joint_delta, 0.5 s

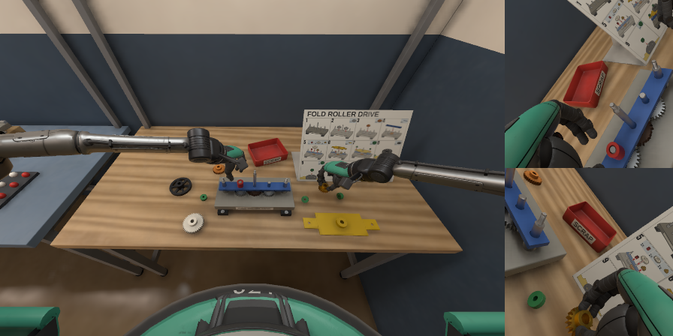R joints 88 71 -118 106 63 -25 23, 463 -276 87, 0 -1 -100, 88 47 0, 16, tips 15 31 124, 24 62 125, 6 62 124, -10 42 56, -22 42 51. L joints 91 43 -110 112 49 -48 58, 465 59 156, 0 1 -100, -88 48 1, 32, tips 15 -23 125, 24 -70 125, 6 -70 125, -10 -40 66, -21 -39 60. Torso joints 368. Base. Head 0 47. Camera 90 -1 604, 66 0 -75, 0 -100 0

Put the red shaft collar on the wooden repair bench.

R433469485407522592454485t502515495i498490497m500494498r500500500l501499501 L466467502472461504527499t500500500i500499500m500501500l500500500 B500500500 E500499
